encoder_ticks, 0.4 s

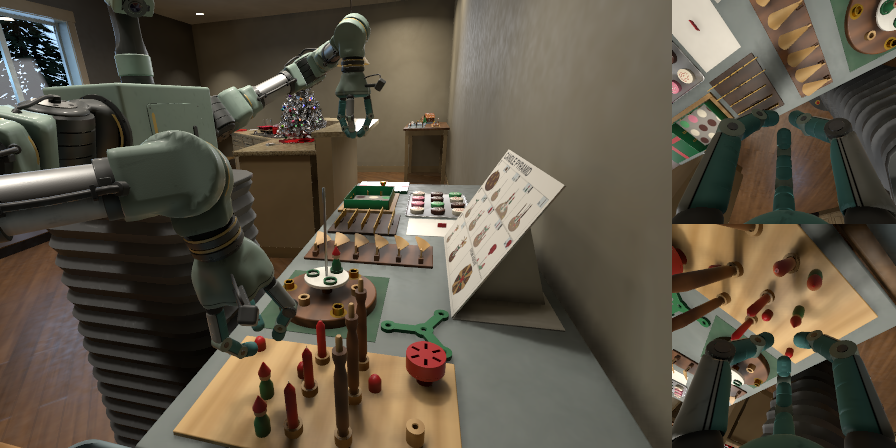R joints 74 72 -76 122 -116 90 12, 408 -305 111, 10 26 -96, -98 -14 -14, 27, tips 0 -22 146, 19 11 146, -18 11 147. L joints 126 55 -103 108 -108 124 -80, 422 295 323, 0 0 -100, -1 -100 0, 14, tips 0 15 147, 13 -8 147, -13 -8 147. Torso joints 384. Base. Camera 614 -660 401, -24 91 -33, 97 24 -4
2887,2869,1181,3434,726,3076,2189,27,0,-22,146,19,11,146,-18,11,147,3480,2671,881,3280,816,3454,1138,14,0,15,147,13,-8,147,-13,-8,147,384,0,0,2048

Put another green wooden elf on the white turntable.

2863,2880,1175,3422,726,3046,2177,27,0,-21,146,19,11,147,-18,11,147,3480,2671,880,3280,815,3455,1137,14,0,15,147,13,-8,146,-13,-8,146,384,0,0,2048
